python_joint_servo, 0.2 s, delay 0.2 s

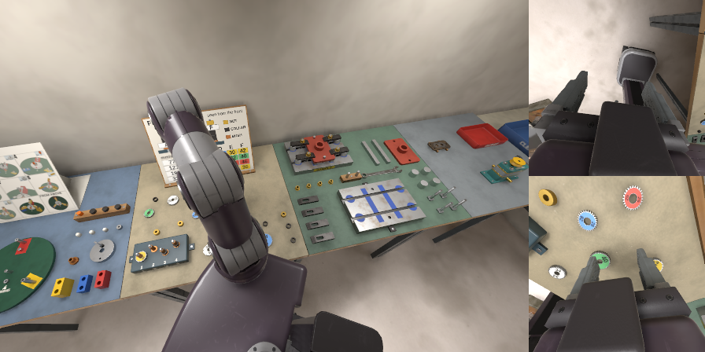R joints 41 24 42 101 3 13 -49, 302 -397 80, 1 1 -100, 9 -100 -1, 65. L joints 18 17 5 126 0 32 -18, 357 283 237, 0 0 -100, 0 -100 0, 94. Torso joints 820. Base. Head -72 54. Camera -36 -70 826, 18 -55 -81, -95 -30 0
right.servo_j([0.719, 0.422, 0.734, 1.762, 0.048, 0.222, -0.855])
right.gripper.move(0.065)
left.servo_j([0.312, 0.292, 0.084, 2.200, 0.003, 0.567, -0.314])
left.gripper.move(0.094)
torso.move(0.820)
base.move(0.000, 0.000, 0.000)
head.move(-1.263, 0.950)

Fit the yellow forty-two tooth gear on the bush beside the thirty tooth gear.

right.servo_j([0.992, 0.509, 0.727, 1.684, -0.003, 0.217, -1.069])
right.gripper.move(0.068)
left.servo_j([0.311, 0.293, 0.084, 2.199, 0.001, 0.566, -0.312])
